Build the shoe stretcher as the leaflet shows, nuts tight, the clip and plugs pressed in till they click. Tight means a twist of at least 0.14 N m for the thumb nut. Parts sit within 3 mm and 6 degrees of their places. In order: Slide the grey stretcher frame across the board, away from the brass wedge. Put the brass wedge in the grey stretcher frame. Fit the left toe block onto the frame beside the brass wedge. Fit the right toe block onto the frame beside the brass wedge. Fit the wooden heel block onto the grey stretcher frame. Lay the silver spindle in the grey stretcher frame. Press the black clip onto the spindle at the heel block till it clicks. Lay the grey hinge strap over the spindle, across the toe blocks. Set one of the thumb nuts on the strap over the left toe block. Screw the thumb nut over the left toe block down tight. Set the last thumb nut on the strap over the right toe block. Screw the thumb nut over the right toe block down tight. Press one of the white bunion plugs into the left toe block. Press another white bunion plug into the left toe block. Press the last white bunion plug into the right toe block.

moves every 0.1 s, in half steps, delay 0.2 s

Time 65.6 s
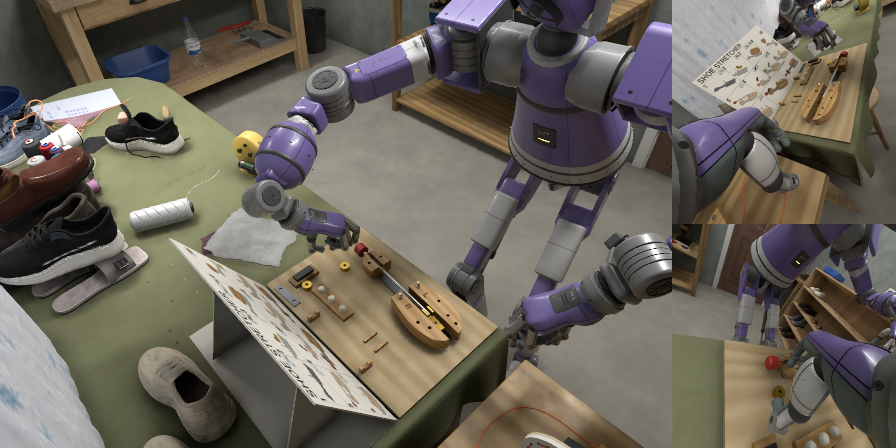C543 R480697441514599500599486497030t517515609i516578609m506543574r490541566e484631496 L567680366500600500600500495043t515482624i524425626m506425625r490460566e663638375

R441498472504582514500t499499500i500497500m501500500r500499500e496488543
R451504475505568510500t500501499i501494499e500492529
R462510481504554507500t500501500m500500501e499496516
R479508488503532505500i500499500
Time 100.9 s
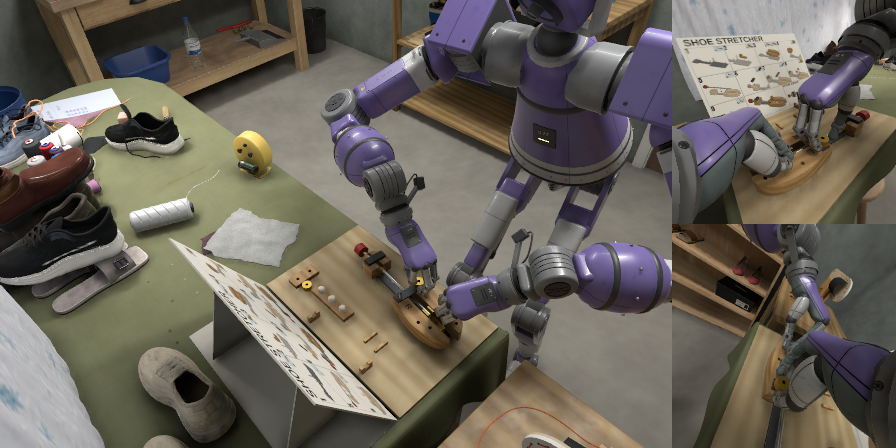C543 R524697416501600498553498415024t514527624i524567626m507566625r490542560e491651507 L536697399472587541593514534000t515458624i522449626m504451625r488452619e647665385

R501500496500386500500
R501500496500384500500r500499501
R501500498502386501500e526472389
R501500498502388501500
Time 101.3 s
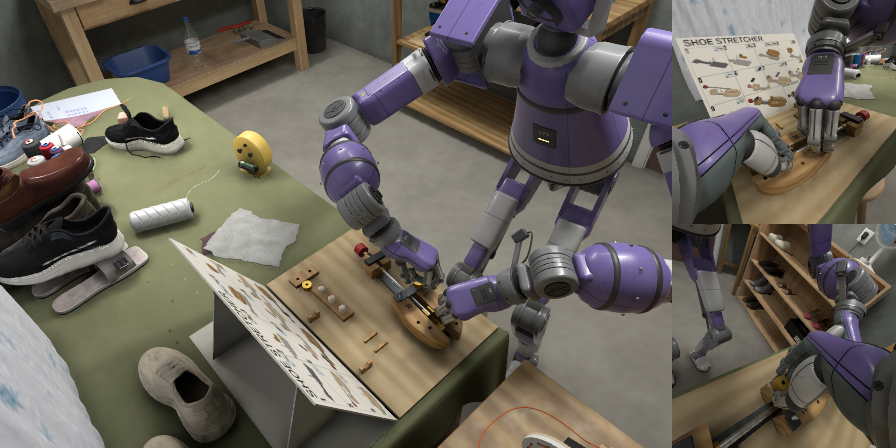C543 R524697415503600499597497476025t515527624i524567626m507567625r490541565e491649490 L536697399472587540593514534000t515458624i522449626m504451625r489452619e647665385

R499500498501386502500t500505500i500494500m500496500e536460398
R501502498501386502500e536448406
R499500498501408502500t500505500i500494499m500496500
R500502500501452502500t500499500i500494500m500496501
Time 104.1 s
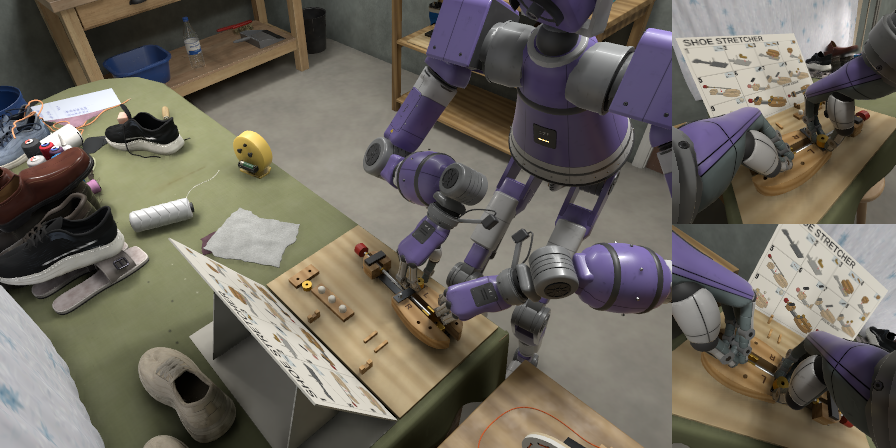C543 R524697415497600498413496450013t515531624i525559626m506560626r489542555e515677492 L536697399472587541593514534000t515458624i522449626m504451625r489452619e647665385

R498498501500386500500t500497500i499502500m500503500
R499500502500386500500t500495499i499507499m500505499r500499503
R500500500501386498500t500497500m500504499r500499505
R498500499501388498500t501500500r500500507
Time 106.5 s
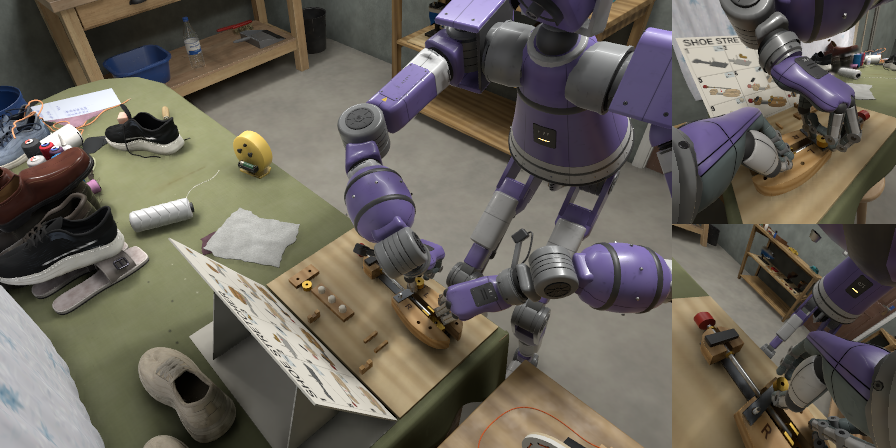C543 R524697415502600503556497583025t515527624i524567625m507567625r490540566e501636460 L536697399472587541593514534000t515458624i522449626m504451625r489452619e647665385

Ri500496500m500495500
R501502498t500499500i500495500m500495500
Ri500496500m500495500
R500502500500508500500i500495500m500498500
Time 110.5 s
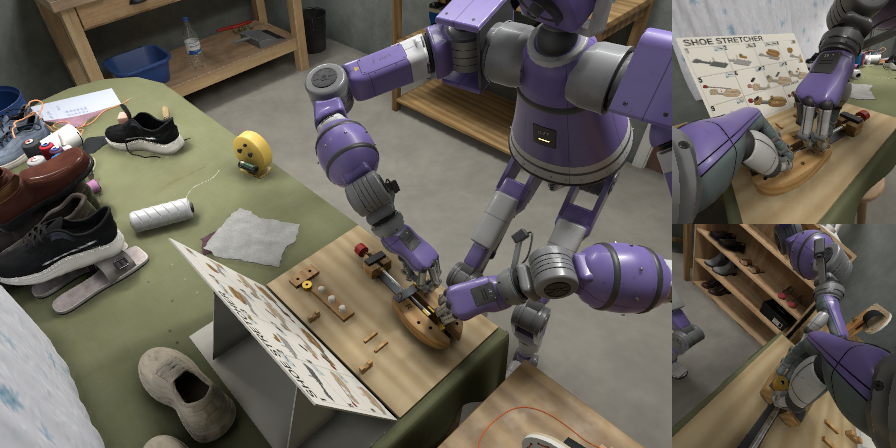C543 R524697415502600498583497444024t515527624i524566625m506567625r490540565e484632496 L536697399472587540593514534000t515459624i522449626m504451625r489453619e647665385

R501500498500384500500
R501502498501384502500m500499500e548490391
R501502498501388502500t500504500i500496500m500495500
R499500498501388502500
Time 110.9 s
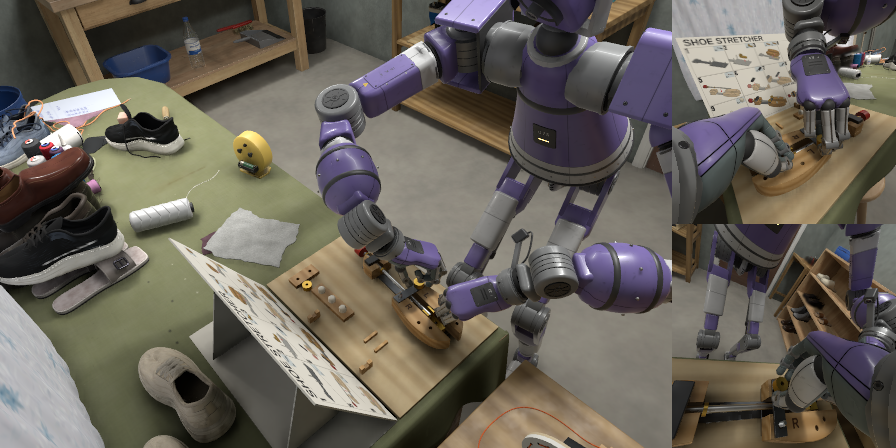C543 R524697415504600500598496521024t515527624i524567625m506567625r490540566e490634476 L536697399472587540593514534000t515459624i522449626m504451625r489453619e647665385

R498502499501418502500i500496500m500495500
R500504500501460502500t500498500i500496500m500495500
Ri500496500m500495500
R498504499501502502500i500496500m499500500
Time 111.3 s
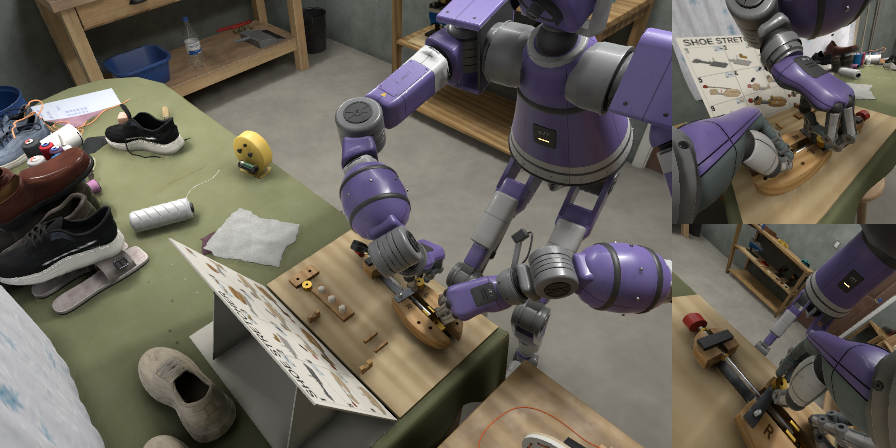C543 R525697415503600502559496581017t515530624i524563625m506562625r490540566e500632460 L536697399472587541593514534000t515459624i522449626m504451625r489453619e647665385

R498502499499536502500t500501500i499500500m500499500e484498520
R498502499499584502500t501509498i499497499m500496498r500500499
R498502499500616500500t501516496i499494498m500492497r500500497e446506584
R498502499500628500500t502518494i499492497m499490495
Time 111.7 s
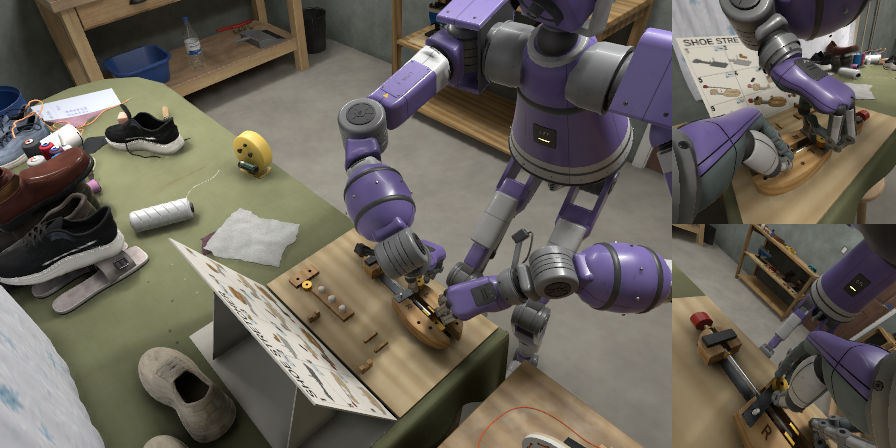C543 R525697415502600503562497578017t515527624i524560626m506560626r490540566e500632460 L536697399472587541593514534000t515459624i522449626m504451625r489452619e647665385

R498500499498628499500t502517495r500500497
R498500499498630499500t502517495i498492497m499489495r500500497e455498620
R498500499499618498500
R498500499499606498500r500501497
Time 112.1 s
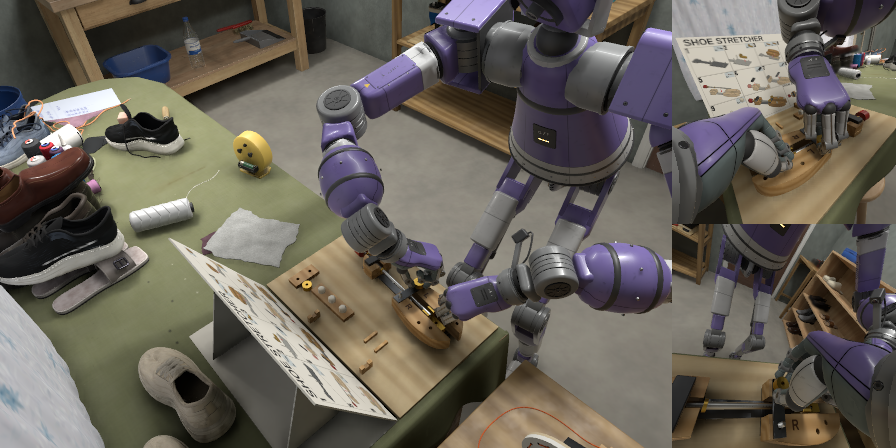C543 R525697415502600500600498505013t515531624i524559625m506560625r490540563e489634480 L536697399472587541593514534000t515459624i522449626m504451625r489453619e647665385

R498500499498596499500
R499500502498586499500r500501497
R499500502498580499500
R500500500499574498500
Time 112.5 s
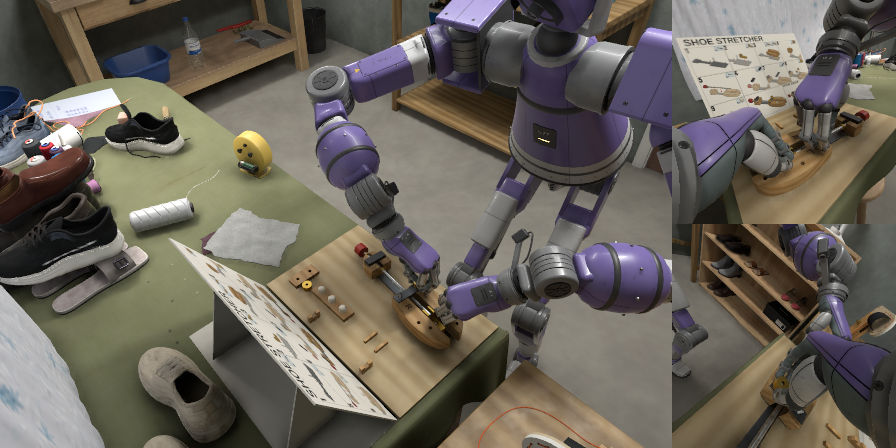C543 R524698415501600499575498434013t515531624i523559625m505560625r490541559e484631497 L536697399472587541593514534000t515459624i522449626m504451625r489453619e647665385

R502500501500578500500r500501498
R500500500500586500500
R500500500498592499500
R500500500498604499500
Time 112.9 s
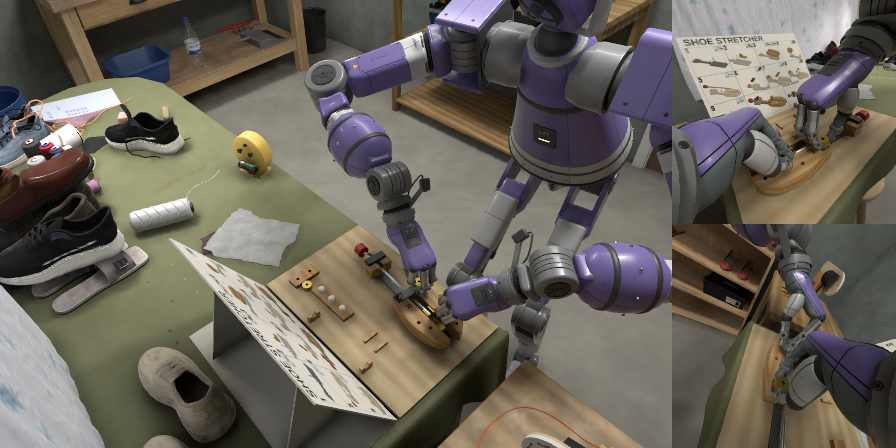C543 R525698415500600498530498405013t515532624i523559625m505560625r489542557e483633504 L536697399472587541593514534000t515459624i522449626m504451625r489453619e647665385

R501500498499616502500
R499500498499628502500e549576412
R499498498498626501500t501513496i499493498m500490496r500501500
R500498500499594502500t501506498i500497499m500496498
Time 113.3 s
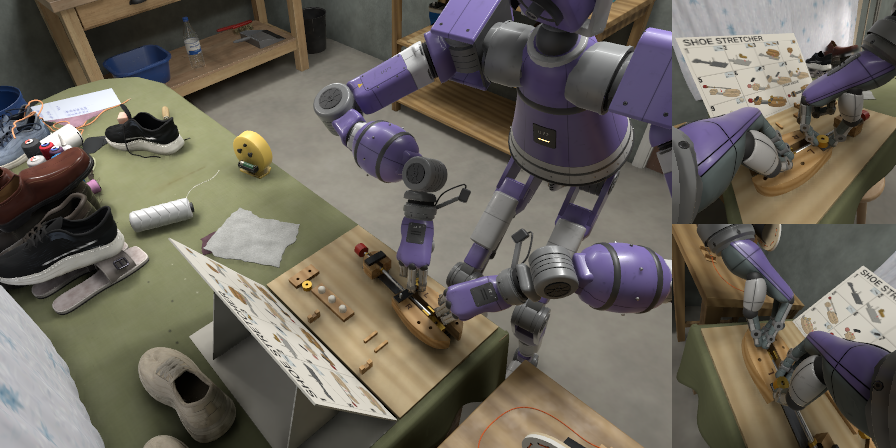C543 R524698415499600498459497409013t515532624i523559625m505560625r489543556e489647499 L536697399472587541593514534000t515459624i522449626m504451625r489453619e647665385

R502498501499542502500t500501500i500501500m500501500r500499500
R502498501499480502500t500499500i500502500m500502500r500499500e486484513
R500496500502426501500t500499500i499502500m500502500
R498496501502394501500t500498500i500502500m500502500
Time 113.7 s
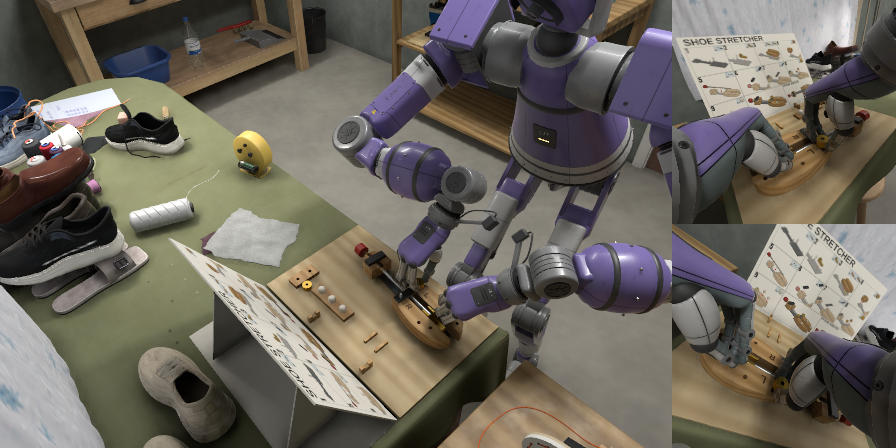C543 R524697415497600498413497450015t514530624i524560625m505560626r489543556e498657485 L536697399472587541593514534000t515459624i522449626m504451625r489453619e647665385

R499498502500384500500t500497500i500503500m500503500e449430589
R499500502501384498500t500498500m500502500
R500500500501386498500t500500499
R498500499499396498500t500501500i500501500m500502500r500499503e474422519
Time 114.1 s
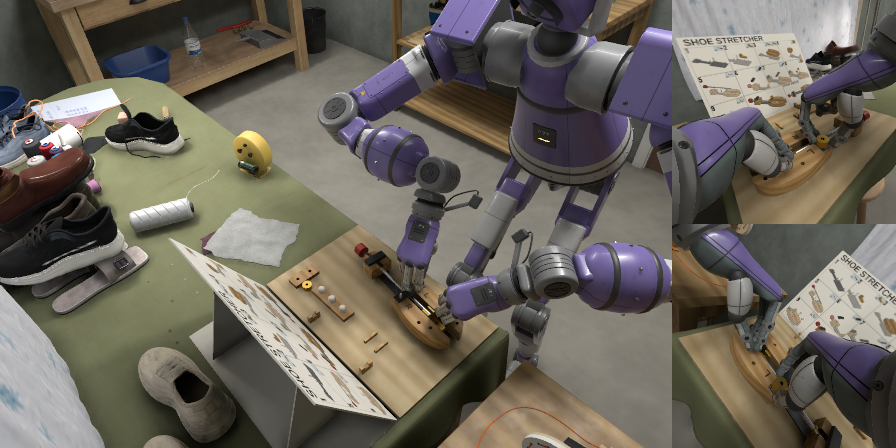C543 R524697415497600498459497409020t514528624i523564625m505563626r489542556e489646499 L536697399472587541593514534000t515459624i522449626m504451625r489453619e647665385

R499498498499414498500i500501500r500499505
R497498497499426498500t500500501i500501500m501502500r500499505
R497498497501426498500i500501500r500499506
R497500497501426498500t501499500i500501500r500499505
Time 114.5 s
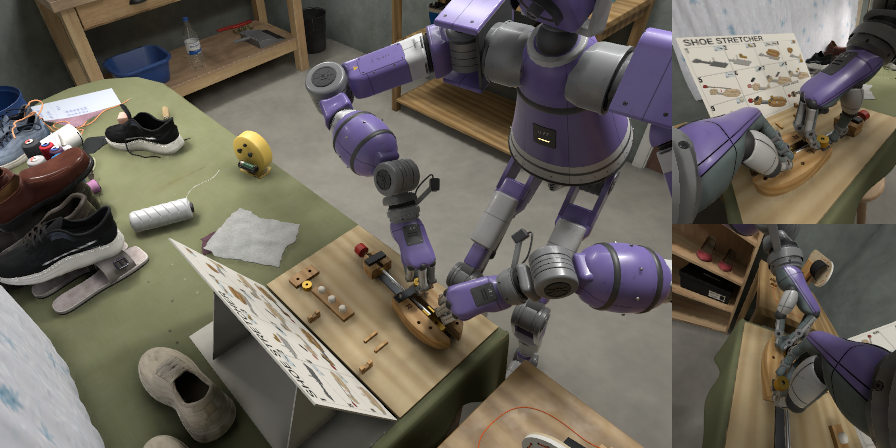C543 R525697416500600498530498404022t514528624i523565625m505566626r490541558e483632504 L536697399472587541593514534000t515459624i522449626m504451625r489453619e647665385

R499500496501428498500e507518469 Lt500497499
R501500498501416498500r500500502e515542456
R501500498500400500500
R501500498498388499500
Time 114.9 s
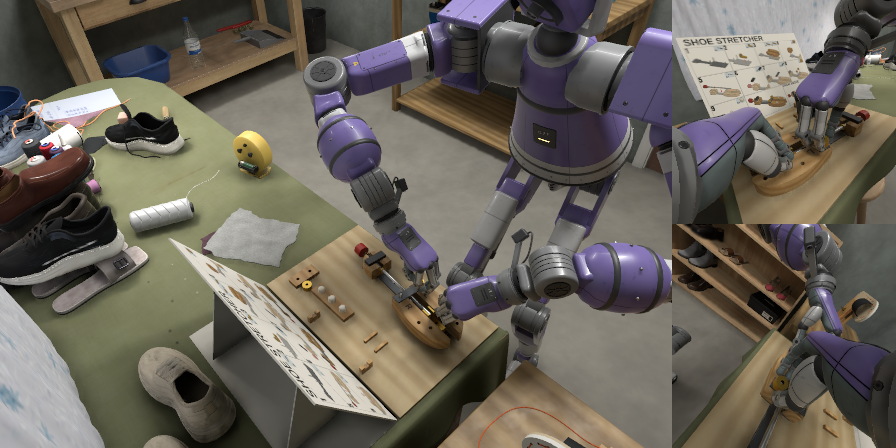C543 R524697415502600498573498432024t515527624i523566625m506567626r490540565e483629498 L536697399472587541593514534000t515459624i522449626m504451625r489453619e647665385

R501500496501386498500
R501500498502386501500e542502393
R501500498502386501500
R499500498501414502500e538488421
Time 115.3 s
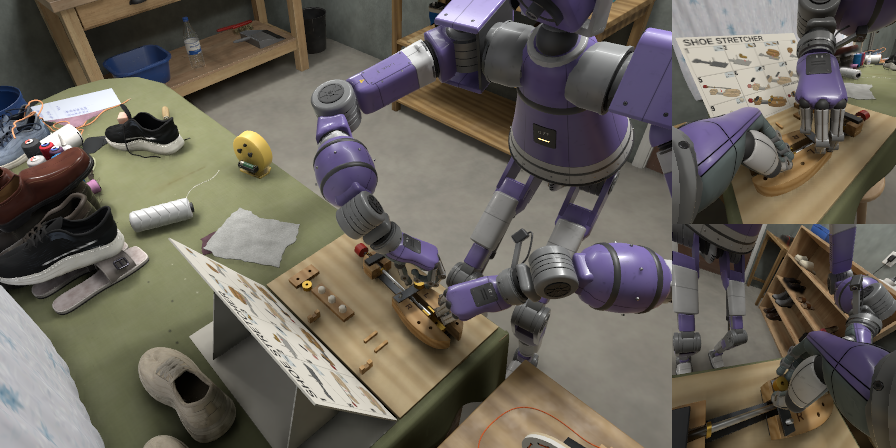C543 R524697415504600500600496498025t515527624i523566625m506567626r490540565e488635482 L536697399472587541593514534000t515459624i522449626m504451625r489453619e647665385

R499502498501456502500
hold
hold
hold
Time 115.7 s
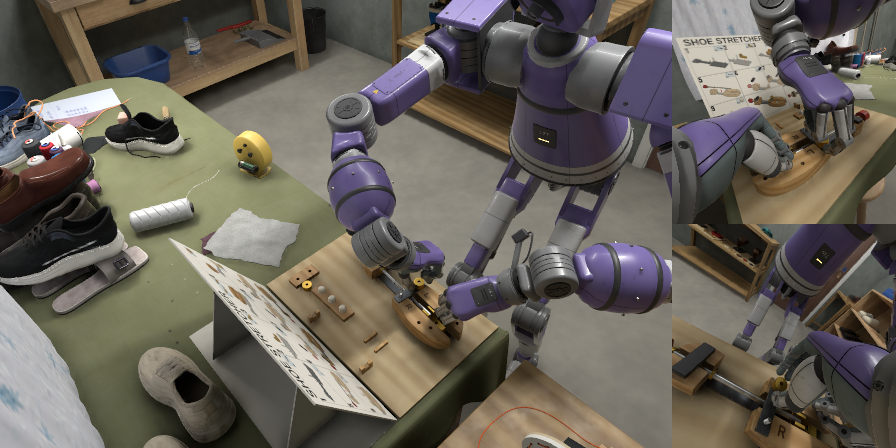C543 R524697415503600502584496555025t515527624i523566625m506567626r490540565e495633467 L536697399472587541593514534000t515459624i522449626m504451625r489453619e647665385

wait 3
R501502498
hold
hold
R498500499500494500500
R500500500500456500500
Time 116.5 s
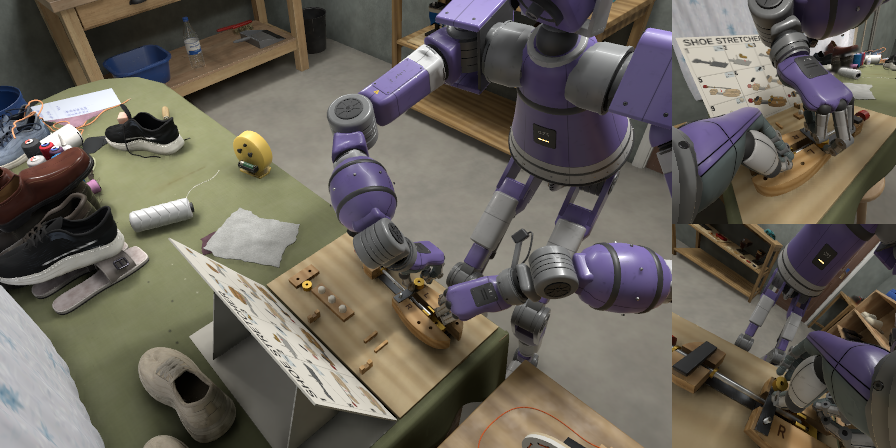C543 R524697415502600502584497555025t515527624i523566625m506567626r490540565e495633466 L536697399472587541593514534000t515459624i522449626m504451625r489453619e647665385

R501500498500422500500
R501500496500434500500e530488455
R501500498502470501500
hold
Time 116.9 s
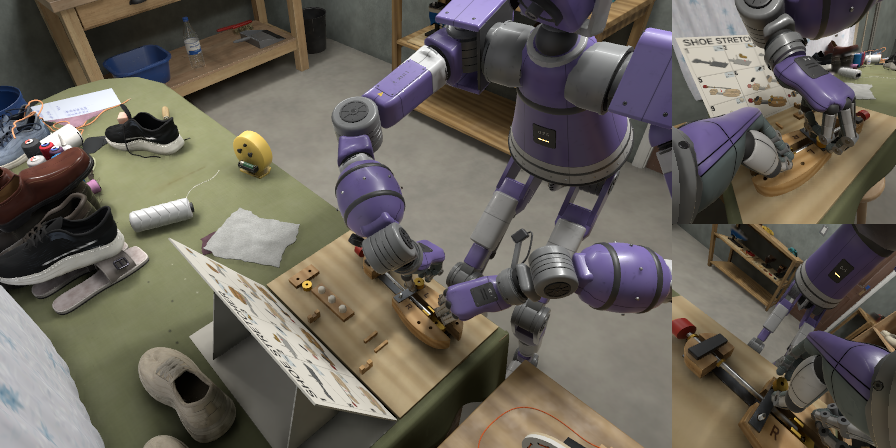C543 R524697415502600502566497575025t515527624i523566625m506567626r490540565e499633461 L536697399472587541593514534000t515459624i522449626m504451625r489453619e647665385

hold
R500504500t500502500i500498500m500496499
R500504500498500499500t500504500i500496500m500494499
R500504500t500504500i500496500
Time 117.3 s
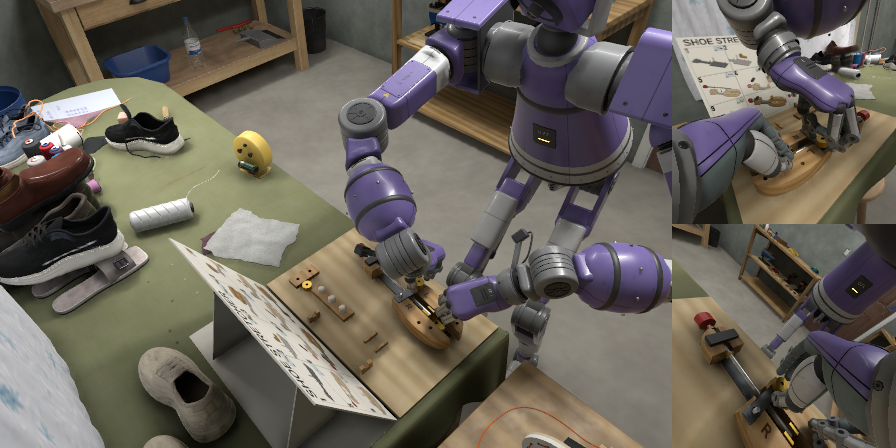C543 R524697415502600503555496583025t515527624i523566625m506567626r490540565e501632459 L536697399472587541593514534000t515459624i522449626m504451625r489453619e647665385

Rt500504500i500495500m500495500
Rt500499500i500495500m500496500
R500500500500508500500t499500500i500499500m500501500
R500502500500550500500t500507498i499498499m500498499 Lt501496499
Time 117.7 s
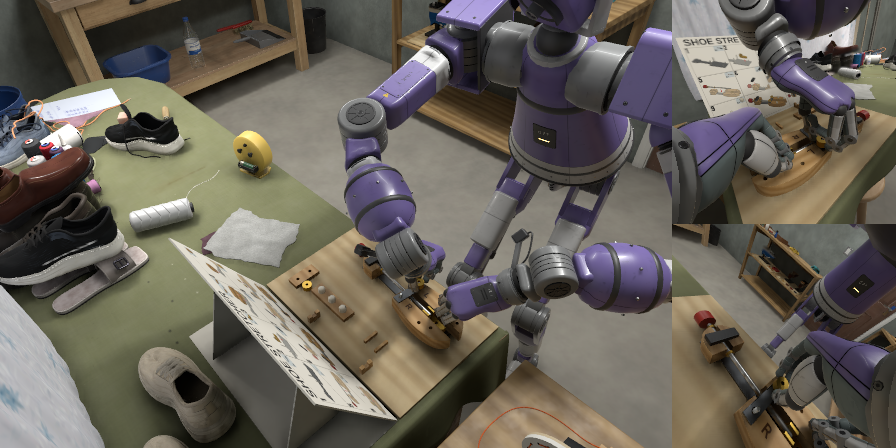C543 R524697415502600502555497583016t515530624i524562626m506561625r490540565e500632459 L536697399472587541593514534000t515459624i522449626m504451625r489453619e647665385

R498502499500596500500t501515496i499495498m500495498r500500497e458512565
R498502501501622498500t502518495i499493498m500493497
R499500502501628498500t503518494i499492497m499492496e445510611
R499500502501630498500r500500497 Lt501497499
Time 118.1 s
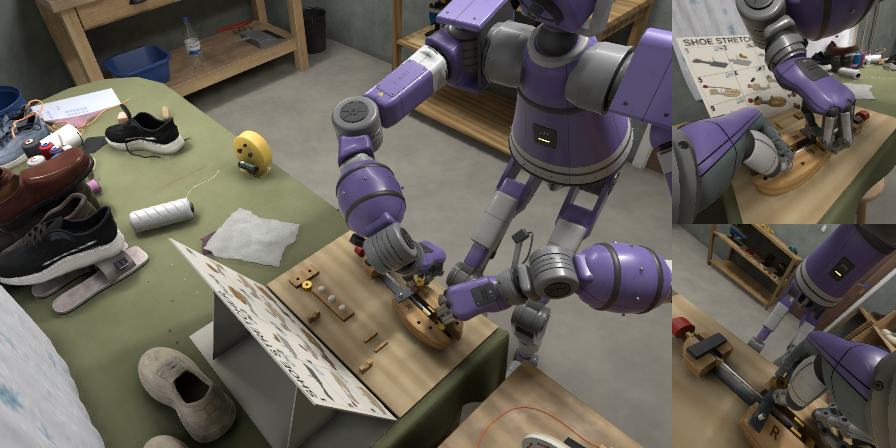C543 R525697415502600501579498561015t514531624i523561625m506560625r490540565e496633465 L536697399472587541593514534000t515458624i522449626m504451625r489453619e647665385

R500500500501628498500e460498617
R500500500499616498500t504516495r500501497
R500500500498604499500r500501497e478478583
R500500500498594499500
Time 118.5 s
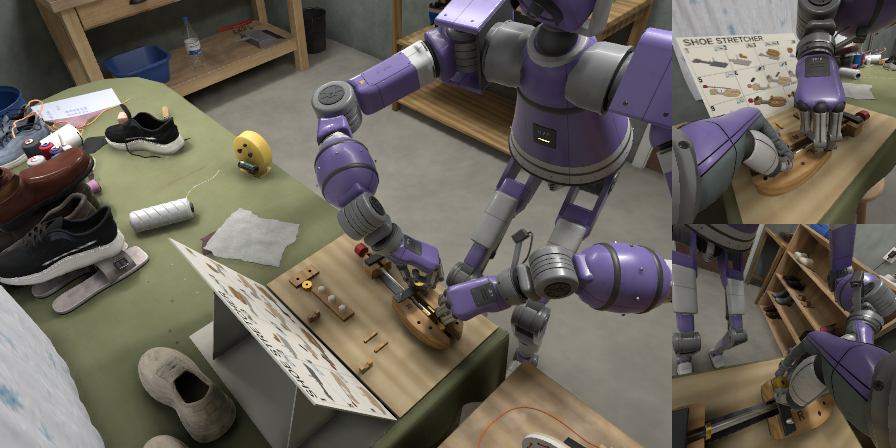C543 R524698415502600499594498466013t514532624i524561625m506560625r490540560e485634492 L536697399472587541593514534000t515458624i522449626m504451625r489453619e647665385

R502500501499584498500r500501497
R502500501499578498500e499508539
R504500501499576498500
R504500501500584500500
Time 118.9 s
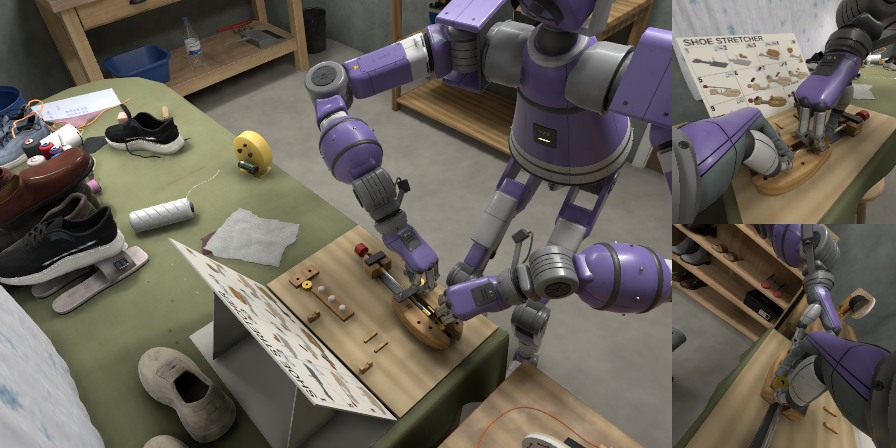C543 R524698415501600498560497420013t515532624i524561625m505560624r489542558e483631501 L536697399472587541593514534000t515458624i522449626m504451625r489453619e647665385

R502500499500586500500
R502500499500596500500
R501500498500608500500e529568458 Lt500497499
R501500496499622502500
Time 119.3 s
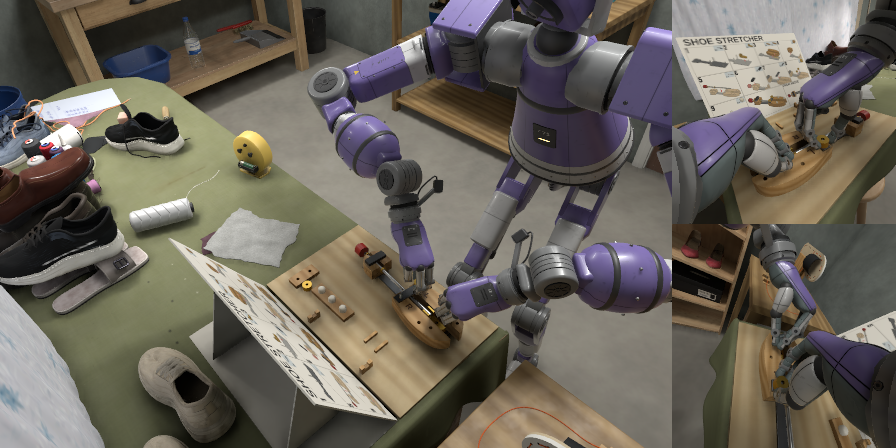C543 R524698415500600497508497400013t514532624i524561625m505560624r489542556e485639505 L536697399472587541593514534000t515458624i522449626m504451625r489453619e647665385

R501498496499628502500e555574404
R501498498499614502500t502511497i499494498m500496498r500501500
R502498499499572502500t501503500i500499500m500499500r500501500
R502498499501520502500t500499500i500501500m500501500r500499500
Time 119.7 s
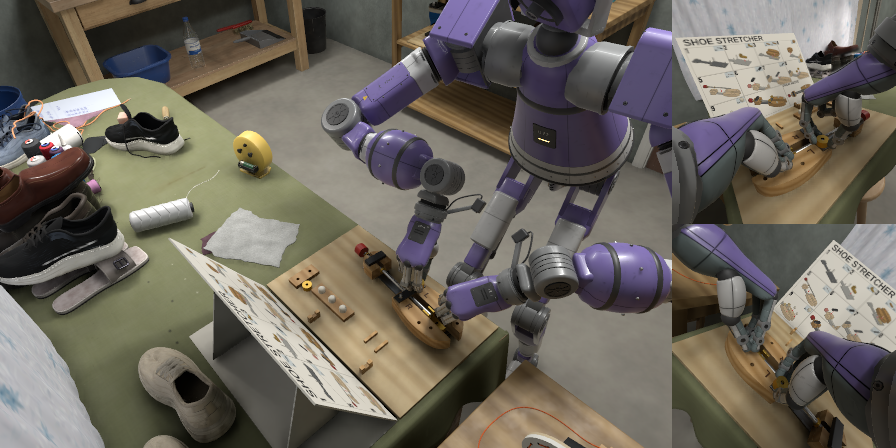C543 R524698415498600497433497426013t515532624i524561625m505559624r489542556e493653493 L536697399472587540593514534000t514458624i522449626m504451625r489453619e647665385

R500496500502456501500i500502500m500501500r500499500e473472530
R498498499502410501500t501499500i500502500m500502500
R498498501500388500500t501498500i500503500m500502500
R499500502500384500500m500502500e451428582
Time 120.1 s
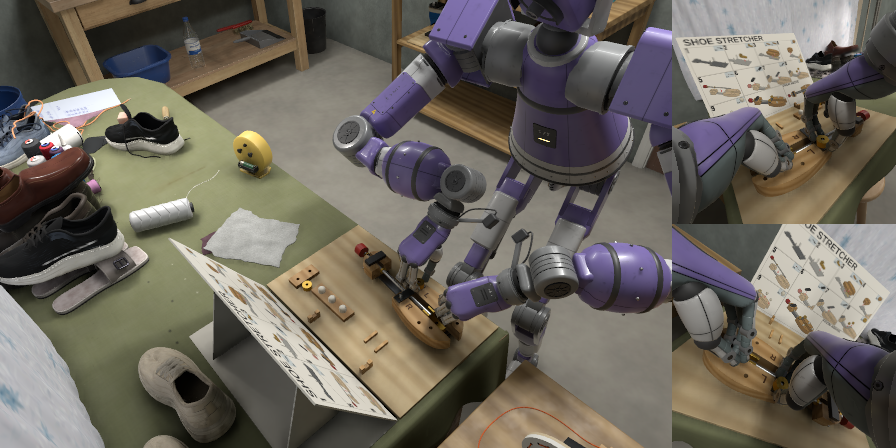C543 R525697415497600498420496440017t514530624i524562625m505561625r489542556e497656488 L536697399472587541593514534000t514458624i522449626m504451625r489453619e647665385

R499502502502384501500t500498499
R499502502500388500500t500499500i500501500m500502500r500499503e467420534
R498500499499402498500i500501500m500503500r500499505
R496498499499416498500r500499505
